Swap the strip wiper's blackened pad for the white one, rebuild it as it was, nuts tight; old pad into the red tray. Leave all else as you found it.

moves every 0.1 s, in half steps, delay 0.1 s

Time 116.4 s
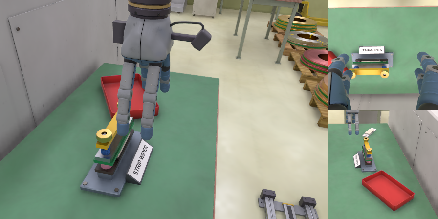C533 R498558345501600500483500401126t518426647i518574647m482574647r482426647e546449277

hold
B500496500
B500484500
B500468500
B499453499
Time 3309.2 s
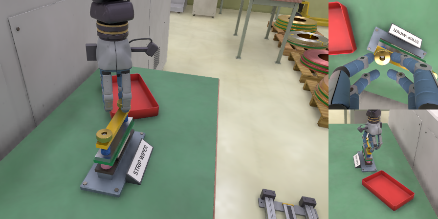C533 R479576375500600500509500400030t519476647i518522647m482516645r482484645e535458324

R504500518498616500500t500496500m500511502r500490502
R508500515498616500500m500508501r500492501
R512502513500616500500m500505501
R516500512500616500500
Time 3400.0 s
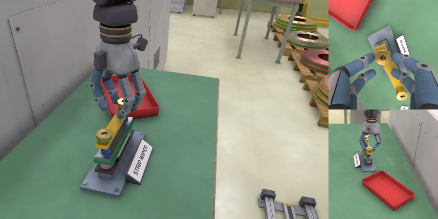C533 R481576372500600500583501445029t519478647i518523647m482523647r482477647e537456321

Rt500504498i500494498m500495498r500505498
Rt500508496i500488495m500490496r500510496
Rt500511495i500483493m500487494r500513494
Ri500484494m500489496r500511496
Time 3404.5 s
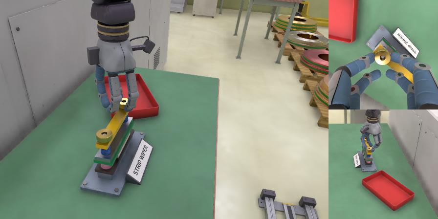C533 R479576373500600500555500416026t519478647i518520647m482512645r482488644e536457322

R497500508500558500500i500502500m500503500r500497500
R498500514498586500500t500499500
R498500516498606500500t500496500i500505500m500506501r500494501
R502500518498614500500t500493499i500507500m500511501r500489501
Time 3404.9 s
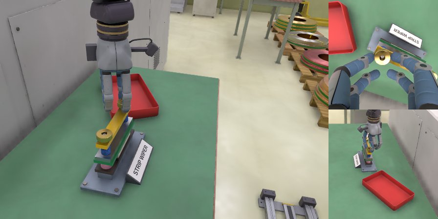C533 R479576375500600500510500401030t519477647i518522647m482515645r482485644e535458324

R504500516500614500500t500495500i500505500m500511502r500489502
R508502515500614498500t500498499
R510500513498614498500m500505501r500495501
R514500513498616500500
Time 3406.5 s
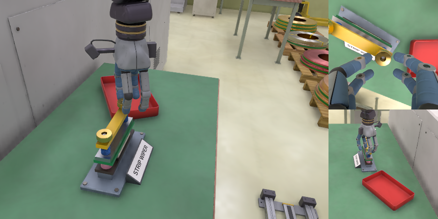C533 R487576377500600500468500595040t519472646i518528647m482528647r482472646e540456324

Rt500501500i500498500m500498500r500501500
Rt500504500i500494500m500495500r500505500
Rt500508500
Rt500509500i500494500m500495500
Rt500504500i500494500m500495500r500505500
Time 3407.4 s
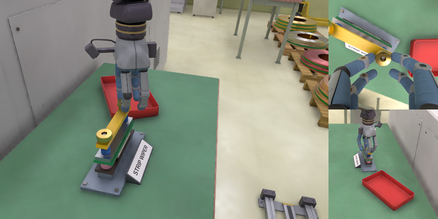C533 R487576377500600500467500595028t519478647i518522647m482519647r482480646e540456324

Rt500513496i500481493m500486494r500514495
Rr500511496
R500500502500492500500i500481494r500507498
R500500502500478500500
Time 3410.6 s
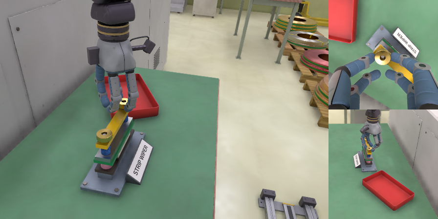C533 R479576373500600500554500416026t519478647i518521647m482512644r482486644e536457322

R497500510498574500500t500499500i500501500m500503500r500497500
R498500514498600500500t500497500i500503500m500504500r500496500
R500500516498612500500t500493500i500507500m500510501r500491501
R502500518500614498500t500495500i500506500m500510502r500491502
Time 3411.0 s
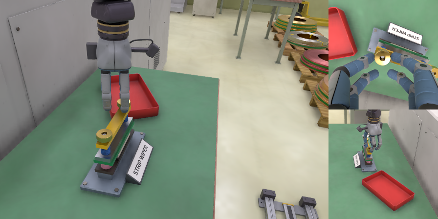C533 R479576376500600500499500400031t518476647i518523647m482517645r482482645e535458324

R506500517500616498500m500509502r500492502
R510502515500616500500r500495501
R514500513500616500500m500503500
R515500510498616500500
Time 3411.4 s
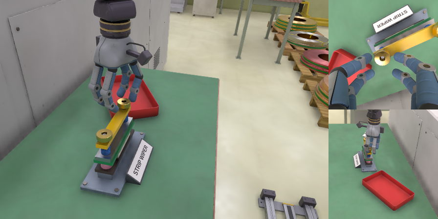C533 R480576379500600501427500431041t518472647i518528647m482527647r482473647e536458325

R515500506498616500500m500501500
R516500502498616500500
R518500500500616500500
R518500498500616500500
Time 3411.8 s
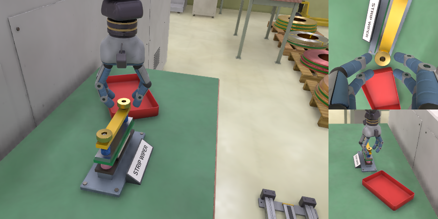C533 R483576380500600500400500506041t518472647i518528647m482528646r482472647e538457325

R515500492500616500500
R513500490498616500500
R511500487498616500500
R510502485498616500500
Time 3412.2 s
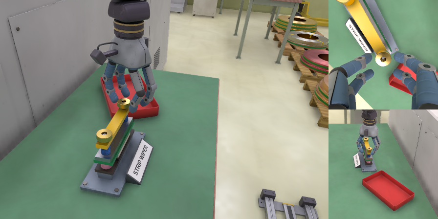C533 R487576379500600500436500577041t518472647i518528647m482528647r482472647e539456324

R506502481498616498500
R502500484498616498500
R498500484500616500500
R496500482500616500500
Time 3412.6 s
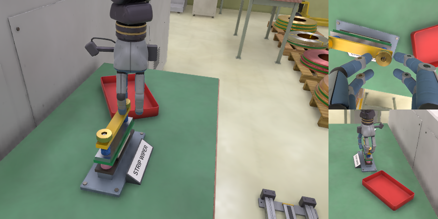C533 R488576376500600500501500600041t518472647i518528647m482528647r482472647e540455323

R492500483500616500500
R488500487498616500500
R487500489498616500500
R485500492498616500500
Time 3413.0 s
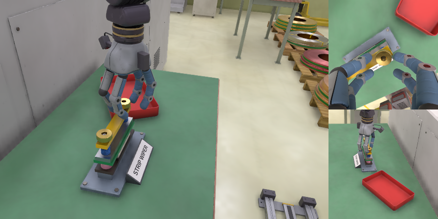C533 R486576372500600500573500568041t518472647i518528647m482528647r482472647e540455321

R483500494500616500500
R482500498500616500500
R482500502498616500500
R485500506498608500500
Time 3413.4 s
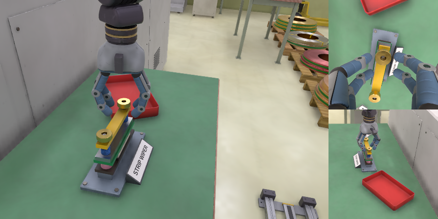C533 R482576371500600501599500483041t518472647i518528647m482528647r482472647e538456321

R491500505498570498500
R496500500500530498500
R500500500500506500500
hold
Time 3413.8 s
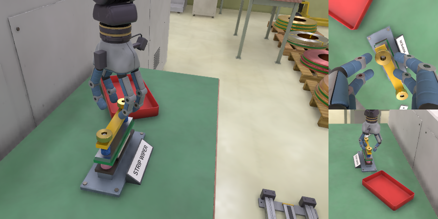C533 R481576372500600500583500444041t518472647i518528647m482528647r482472647e537456322

hold
Rt500502500i500497500m500498500r500502500
Rt500506500i500494500m500495500r500505500
hold
Rt500506500i500494500m500495500r500505500
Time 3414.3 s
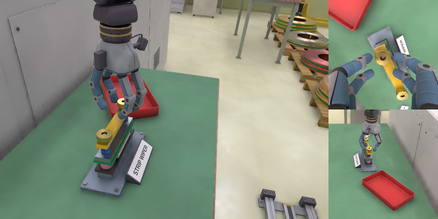C533 R481576372500600500583500445037t518474647i518526647m482526646r482474647e537456322

Rt500506500i500494500m500495500r500505500
Rm500495500r500505500
Rt500503499i500495498m500497499r500503499
Rt500507497i500489496m500492497r500508497
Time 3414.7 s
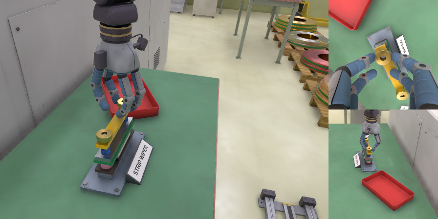C533 R481576372500600500583500445026t518479647i518522648m482520646r482480647e537456322

R500502500500498500500t500511495i500483493m500488495r500513495
R502500498500490500500t500512495m500488495r500512495
R504500498500478500500t500513496i500481494m500490497r500510497
R506500497500460500500t500513496i500482494m500495499
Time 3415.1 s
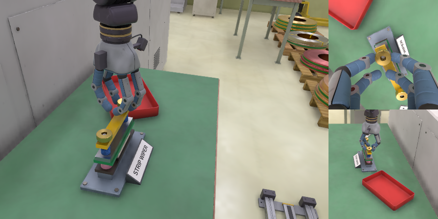C533 R481576372500600500586500449024t518480646i518520646m482508642r482492642e537456322

R510500497500440500500r500503500
R514498496502414500500t500512496i500483494m500499500r500501500
R516498498502394500500t499510497i500486496m500501501r500498501
R516500502502384500500t499508497i500488496m500504501r500496501
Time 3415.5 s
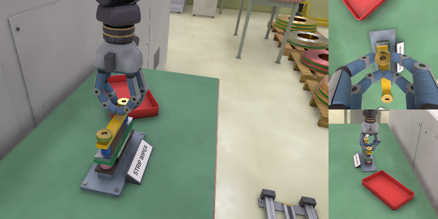C533 R483576372500600500600500494024t520480647i518520647m482507642r482493642e538455321

R517500506500380500500t499507498i500491497m500506502r500494502
R515500510500380500500t499505498i500492498m500507502r500494502
R513500511500380500500
R510500513500382502500t500507498i501489497m500499500r500500499
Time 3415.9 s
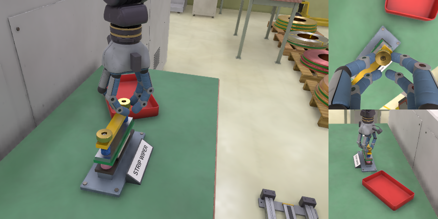C533 R486576373500600500572500569025t519480647i518521647m482513644r482488644e540455321

R506500515500382502500t500509497i501485495m500495498r500504498
R502500518502382500500t500511496i501482493m500492497r500507497
R500500518502380500500t499510497i501483494m500494498
R500500516502380500500t499509497i501485495m500498500r500503500
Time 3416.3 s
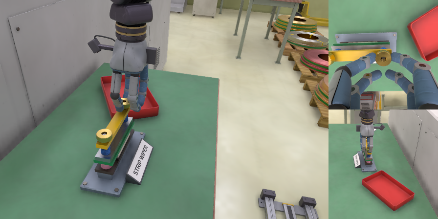C533 R487576375500600500509500600024t519481646i518521647m482510643r482490643e540455323

R498498516500380500500i501486495m500501500r500499500
R492500515500380500500t499508497i501488496m500503501r500497501
R489500513500382500500t499506498i501490497m500505502r500495502
R485500508502382500500t499505498i501491497m500506502r500495502
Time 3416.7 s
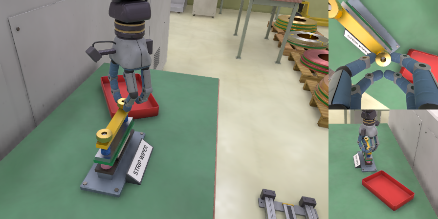C533 R486576379500600500425500566024t519480647i518521647m482509643r482491643e539457325

R483498508502380500500t499506498i501489497m500503501r500498501
R482500504502380500500t499508498i501489497m500500499
R482500500500380502500t500509497i501487496m500497499r500502499
R481500496500382502500t499511496i501485495m500495498r500505498
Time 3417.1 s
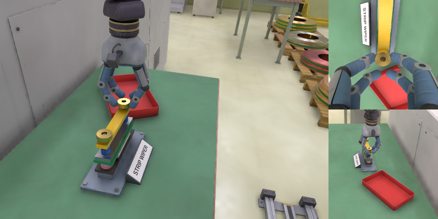C533 R483576380500600500401500490024t519479647i518520647m482512644r482488644e537458326

R483500492502382500500t500509497i501488496m500498500r500502499
R485498490502380500500t499510497i501487496m500498500r500502500
R486500487502380502500i502488496m500499500r500501500
R492500483500382502500t499509497i502489496m500501500r500499500
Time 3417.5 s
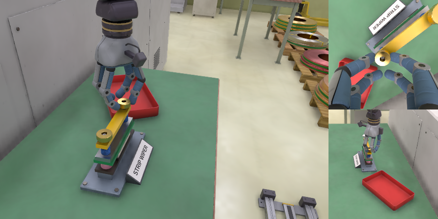C533 R480576378501600500440500420024t519479647i518519647m482510643r482491643e535458325

R492498483502382502500i502490496r500498500
R498500482502382500500t499507497i502492497m500504501r500496501
R500500482502384500500i502492497
R502500486500404500500t499509497i502490497m500501500r500499500
